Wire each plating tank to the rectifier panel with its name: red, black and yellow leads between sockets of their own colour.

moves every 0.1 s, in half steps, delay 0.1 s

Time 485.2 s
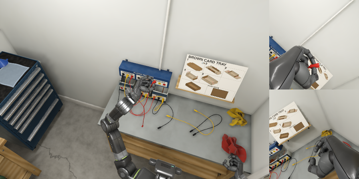C554 R632810341446542573581501559010t517529606i518564608m506543574r490540566l478539559e643836227 L521716414597503524524500403002t516466606i520444608m507454563r490456556l478458551e453788387

hold
hold
hold
hold
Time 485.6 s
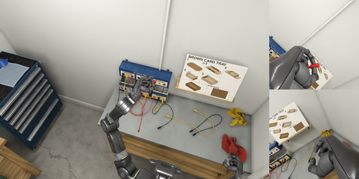C554 R632810341446542573581501559010t517529606i518564608m506543574r490540566l478539559e643836227 L521716414597503524524500403002t516466607i520444608m507454563r490456556l478458551e453788387

hold
hold
hold
hold
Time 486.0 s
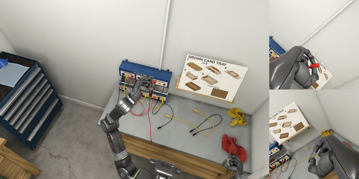C554 R632810341446542573581501559010t517529606i518564608m506543574r490540566l478539559e643836227 L521716414597503524524500403002t516466607i520444608m507454563r490456556l478458551e453788387

hold
hold
hold
hold
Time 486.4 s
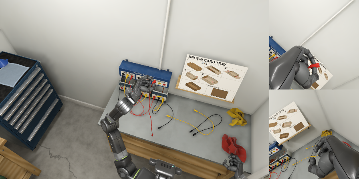C554 R632810341446542573581501559010t517529606i518564608m506543574r490540566l478539559e643836227 L521716414597503524524500403002t516466607i520444608m507454563r490456556l478458551e453788387

hold
hold
hold
hold
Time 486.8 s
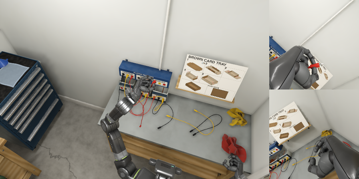C554 R632810341446542573581501559010t517529606i518564608m506543574r490540566l478539559e643836227 L521716414597503524524500403002t516466607i520444608m507454563r490456556l478458551e453788387

hold
hold
hold
B504501500
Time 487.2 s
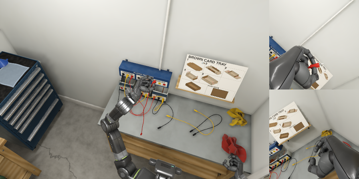C554 R632810341446542573581501559010t517529606i518564608m506543574r490540566l478539559e643836227 L521716414597503524524500403002t516466607i520444608m507454563r490456556l478458551e453788387

B515504500
B530507500
B544510501
B551512501
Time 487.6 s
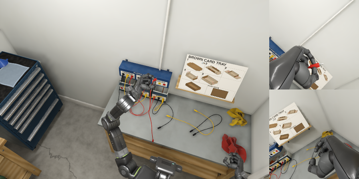C554 R634809347446542573581500559010t517529606i518564608m506543574r490540566l478539559e645836233 L523715420597503524524500403002t516466607i520444608m507454563r490456556l478458551e455788393

B551512501
B543510500
B531508500
B515504500
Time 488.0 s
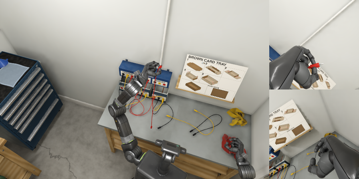C554 R642811370446542573580501559010t517529606i518564608m506543574r490540566l478539559e653836253 L532717444597504524524499403002t516466607i520444608m507454563r490456556l478458551e462788413

hold
hold
hold
hold
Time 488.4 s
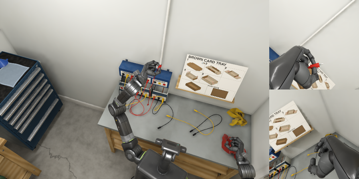C554 R642809369446542573580500559010t517529606i518564608m506543574r490540566l478539559e654837256 L530715442597503524524500403002t516466607i520444608m507454563r490456556l478458551e463788416

hold
hold
hold
hold
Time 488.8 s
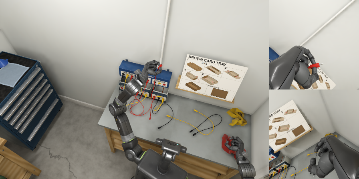C554 R642810371446542573580501559010t517529606i518564608m506543574r490540566l478539559e654836257 L532716444597503524524500403002t516466607i520444608m507454563r490456556l478458551e463788417

hold
hold
hold
hold
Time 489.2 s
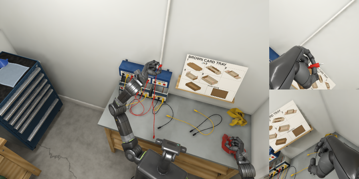C554 R642810370446542573580501559010t517529606i518564608m506543574r490540566l478539559e654836257 L531716444597503524524500403002t516466607i520444608m507454563r490456556l478458551e463788417

hold
hold
hold
L481500503501502499500
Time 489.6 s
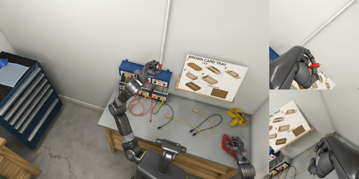C554 R642810370446542573580501559010t517529606i518564608m506543574r490540566l478539559e654836257 L531716444597503524524500403002t516466607i520444608m507454563r490456556l478458551e463788417

L460504506500502497500
L431506510500504494500
L413508514500506494500
L399510516502508493500
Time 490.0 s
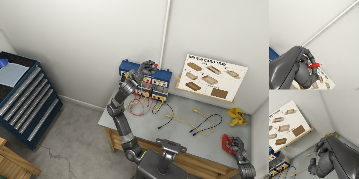C554 R642810370446542573580501559010t517529606i518564608m506543574r490540566l478539559e654836257 L523717445598501522522500402002t516466607i520444608m507454563r490456556l478458551e459791417

L396512516502508493500
L397512517502510493500e449540494
L399512516502510493500
L396510516500508492500
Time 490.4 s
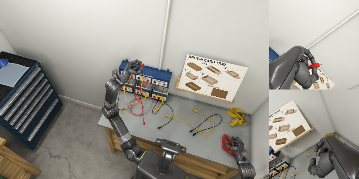C554 R642810370446542573580501559010t517529606i518564608m506543574r490540566l478539559e654837257 L503719448599496516516500401002t516466607i520444608m507454563r490456556l478458551e450798418

L397510514500508492500
L397510514502508493500
L397512514502508493500
L399510516500508492500
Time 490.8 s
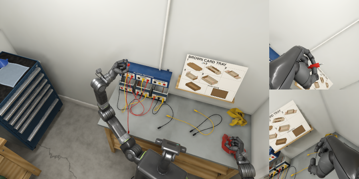C554 R642810370446542573580500559010t517529606i518564608m506543574r490540566l478539559e654837257 L483721451599491510510500401002t516466607i520444608m507454563r490456556l478458551e443804416

L399510516500508492500
L403510515502506493500
L410510514500506494500
L426508510500506494500
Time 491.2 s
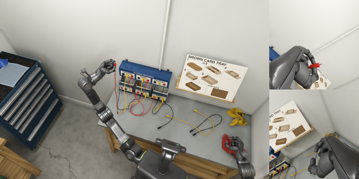C554 R642810371446542573580500559010t517529606i518564608m506543574r490540566l478539559e654837257 L463723454599485505505500400002t516466607i520444608m507454563r490456556l478458551e440806414

L447504507
L474502504500502497500
L493498501
hold
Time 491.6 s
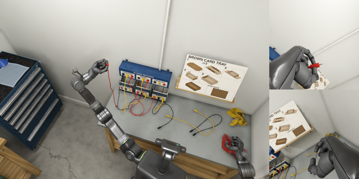C554 R642810370446542573580500559010t517529606i518564608m506543574r490540566l478539559e654837257 L453724455598483502502500400002t516466607i520444608m507454563r490456556l478458551e439803412

hold
hold
L503498500
hold
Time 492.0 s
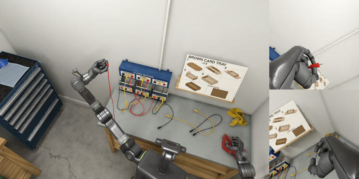C554 R642810370446542573580500559010t517529606i518564608m506543574r490540566l478539559e654837257 L453724455598482502503500400002t516466607i520444608m507454563r490456556l478458551e439803412

L504498502
L506496500
hold
L503498500
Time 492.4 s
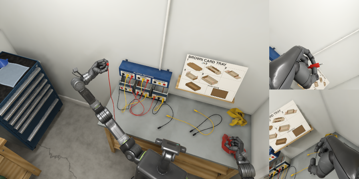C554 R642810370446542573580500559010t517529606i518564608m506543574r490540566l478539559e654837257 L454724455598482502503500400002t516466607i520444608m507454563r490456556l478458551e439803412

hold
hold
hold
hold
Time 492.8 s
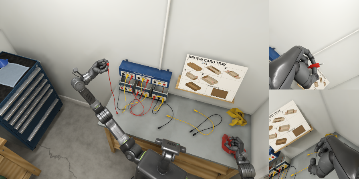C554 R642810370446542573580500559010t517529606i518564608m506543574r490540566l478539559e654837257 L454724455598482502503500400002t516466607i520444608m507454563r490456556l478458551e439803412

hold
hold
hold
hold
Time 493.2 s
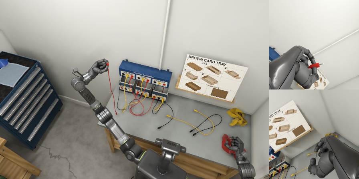C554 R642810370446542573580500559010t517529606i518564608m506543574r490540566l478539559e654837257 L454724455598482503503500400002t516466607i520444608m507454563r490456556l478458551e439803412

hold
hold
hold
hold
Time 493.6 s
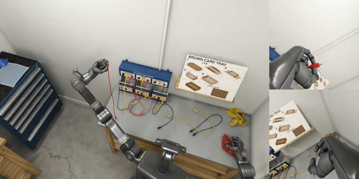C554 R642810370446542573580500559010t517529606i518564608m506543574r490540566l478539559e654837257 L454724455598482503503500400002t516466607i520444608m507454563r490456556l478458551e439803412

hold
hold
hold
hold
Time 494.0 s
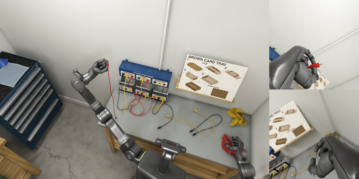C554 R642810370446542573580500559010t517529606i518564608m506543574r490540566l478539559e654837257 L454724455598482503503500400002t516466607i520444608m507454563r490456556l478458551e439803412

hold
hold
hold
L513508499500498503500
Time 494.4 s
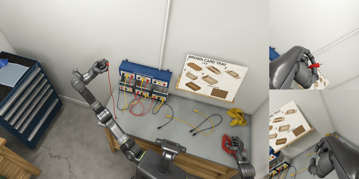C554 R642810370446542573580500559010t517529606i518564608m506543574r490540566l478539559e654837257 L454724455598482503503500400002t516466607i520444608m507454563r490456556l478458551e439803412

L524522497500494506500
L541540495497490508500
L554556492495488512500
L570570488495486515500
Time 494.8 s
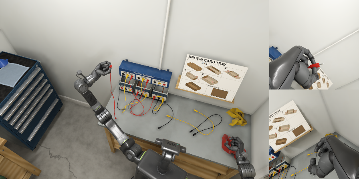C554 R642810370446542573581500559010t517529606i518564608m506543574r490540566l478539559e654837257 L459730454599486507507499400002t516466607i520444608m507454563r490456556l478458551e437809414

L580580487495484518500t503489495i500509495
L587588486493484519500t503488494i501511494
L587588486492484518500t503486492i501512492
L587588486492482518500t503484491i502514491
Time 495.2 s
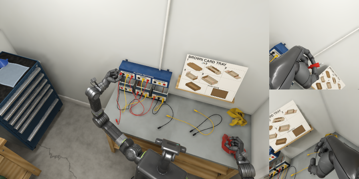C554 R642810370446542573580500559010t517529606i518564608m506543574r490540566l478539559e654837257 L474746452598498519518496402001t517465607i522444608m507454563r490456556l478458551e431824414

L586586488492482518500t503483490i498515490
L584586486492484518500t504482490
L584586486491484516500
L586588488489484518500
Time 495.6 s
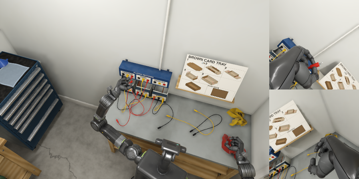C554 R642810370446542573580500559010t517529606i518564608m506543574r490540566l478539559e654837257 L490764450595510530531494405001t517465606i519444608m507454563r490456556l478458551e426831410

L587588489489482518500t503485492i503515491
L587588489489482518500t503484491i503515490e515488516
L587588492486482518500t503485492e524476524
L585588493485482516500t502487493i503512492
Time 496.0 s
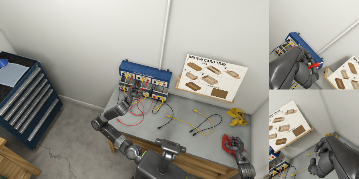C554 R642810370446542573581500559010t517529606i518564608m506543574r490540566l478539559e654837257 L507782448589523540543492410001t518465606i518444608m507454563r490456556l478458551e427832412

L587590495483480518500t502488494i503512493m500500499
L587592498483480518500t501492496i502508495
L588594502482478519500t501491496i502509495
L586594509479476519500t501492496i502508495
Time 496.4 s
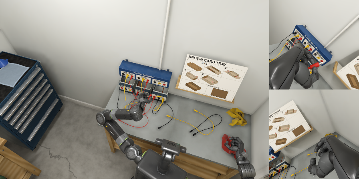C554 R642810370446542573581500559010t517529606i518564608m506543574r490540566l478539559e654837257 L523800447579537549556488418001t518465606i519444608m507454562r490456556l478458551e436825420

L584596516475474520500e606456555
L578592533469470520500e596446538
L564588550465466521500e588444523
L544574570459464520500t501490495i501510494m500501501e574446511
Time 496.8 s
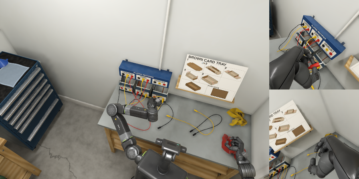C554 R642810371446542573581501559010t517529606i518564608m506543574r490540566l478539559e654837257 L538819452563556554572483433001t517465606i519444608m507454562r490456556l478458551e455817430

L528564585457462517500t501488494i502511493e563454505
L519554596454462514500t501486493i502513492e562450498
L517554597456464510500t501485492i503514491e570452497
L519550599460468506500t502483491i503516490e575470503
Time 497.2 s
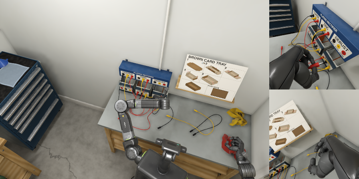C554 R642810371446542573581501559010t517529606i518564608m506543574r490540566l478539559e654837257 L544833468542577547588477459001t517465606i520444608m507455563r490456556l478458551e469807431

L520546597466472504500i502516489e579498513
L519540590474482501500t503483490e573516518
L520532579486490499500e563520516
L518522568e548518511
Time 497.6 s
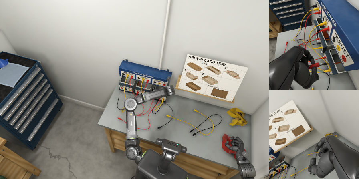C554 R643810371446542573581501559010t517529606i518564608m506543574r490540566l478539559e654836257 L548842486532587536594473480000t516465606i519444608m507455563r490456556l478458551e484804433

L517516558499500499500e545516508
L513512545
L509510535
L503504519t502487494i503513492m500499499
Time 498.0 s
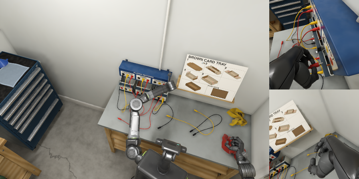C554 R642810371446542573581501559010t517529606i518564608m506543574r490540566l478539559e654837257 L551846497532588535594473482000t516465606i519444608m507455563r490456556l478458551e493807435

Lt501492497i501509495
L497498500t501493497
hold
Lt501492496
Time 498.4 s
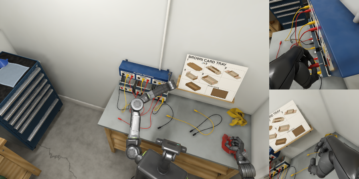C554 R642810371446542573580501559010t517529606i518564608m506543574r490540566l478539559e654836257 L552846498533588535594473481002t516465607i518444608m507454562r490456556l478458551e495808435

hold
hold
L496498498
hold
L496498498
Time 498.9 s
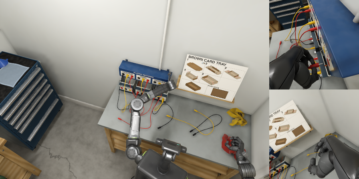C554 R642810371446542573580501559010t517529606i518564608m506543574r490540566l478539559e654836257 L552847498533588535594473481002t516466606i518444608m507454562r490456556l478458551e495808435

L496498498
hold
hold
L498496504497504500500
